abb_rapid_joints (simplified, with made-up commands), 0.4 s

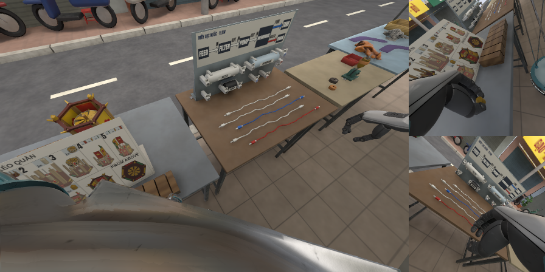R joints 78 71 -82 81 107 -48 -37, 520 -430 238, 3 -1 -100, 81 59 2, 21, tips 15 29 124, 24 65 125, 6 65 125. L joints -25 -2 111 92 64 -109 -99, -107 503 67, 0 0 -100, -100 0 0, 10, tips 15 -35 124, 24 -59 126, 7 -60 125. Torso joints 403. Base. Head 15 56. Camera 108 18 647, 54 15 -83, 26 -97 0
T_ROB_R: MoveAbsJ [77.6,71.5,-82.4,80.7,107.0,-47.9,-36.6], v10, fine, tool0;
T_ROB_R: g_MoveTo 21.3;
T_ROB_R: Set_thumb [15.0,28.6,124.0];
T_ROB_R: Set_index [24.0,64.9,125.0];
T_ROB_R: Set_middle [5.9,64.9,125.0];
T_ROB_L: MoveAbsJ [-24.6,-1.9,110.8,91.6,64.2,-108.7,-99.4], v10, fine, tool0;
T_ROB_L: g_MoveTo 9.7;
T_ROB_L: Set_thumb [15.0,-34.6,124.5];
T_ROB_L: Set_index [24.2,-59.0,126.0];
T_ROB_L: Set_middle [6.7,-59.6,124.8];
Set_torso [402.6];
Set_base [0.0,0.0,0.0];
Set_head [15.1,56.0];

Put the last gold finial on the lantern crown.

T_ROB_R: MoveAbsJ [77.6,71.4,-82.4,80.6,107.0,-47.9,-36.7], v10, fine, tool0;
T_ROB_R: g_MoveTo 22.0;
T_ROB_R: Set_thumb [15.1,28.6,124.0];
T_ROB_R: Set_middle [5.9,64.9,124.9];
T_ROB_L: MoveAbsJ [-24.8,-1.3,109.8,94.7,65.4,-110.2,-95.7], v40, fine, tool0;
T_ROB_L: g_MoveTo 0.0;
T_ROB_L: Set_thumb [16.2,-43.2,121.9];
T_ROB_L: Set_index [23.2,-54.2,124.6];
T_ROB_L: Set_middle [6.5,-56.2,123.5];
Set_head [15.0,56.0];
